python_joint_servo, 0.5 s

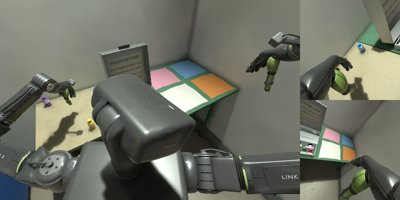R joints 24 117 20 92 116 -94 10, 314 -450 1198, 0 0 -100, 100 0 0, 96, tips 15 -12 123, 21 106 124, 4 106 125, -13 107 122, -28 104 102. L joints 94 80 -77 109 73 -76 40, 474 404 947, 1 -1 -100, -99 -17 -1, 47, tips 15 -16 124, 24 -78 126, 6 -78 125, -10 -41 66, -21 -39 60. Torso joints 293. Base. Camera -129 -58 1497, 73 1 -68, 1 -100 -1
right.servo_j([0.422, 2.038, 0.344, 1.601, 2.030, -1.642, 0.181])
right.gripper.move(0.096)
right.move_thumb(0.015, -0.012, 0.123)
right.move_index(0.021, 0.106, 0.124)
right.move_middle(0.004, 0.106, 0.125)
right.move_ring(-0.013, 0.107, 0.122)
right.move_little(-0.028, 0.104, 0.102)
left.servo_j([1.633, 1.394, -1.341, 1.907, 1.275, -1.326, 0.696])
left.gripper.move(0.047)
left.move_thumb(0.015, -0.016, 0.124)
left.move_index(0.024, -0.078, 0.126)
left.move_middle(0.006, -0.078, 0.125)
left.move_ring(-0.010, -0.041, 0.066)
left.move_little(-0.021, -0.039, 0.060)
torso.move(0.293)
base.move(0.000, 0.000, 0.000)

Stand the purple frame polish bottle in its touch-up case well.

right.servo_j([0.423, 2.036, 0.343, 1.603, 2.029, -1.642, 0.182])
left.servo_j([1.662, 1.378, -1.389, 1.567, 1.313, -1.248, 0.456])
left.gripper.move(0.051)
left.move_thumb(0.015, -0.014, 0.124)
left.move_index(0.024, -0.079, 0.126)
left.move_middle(0.006, -0.080, 0.125)
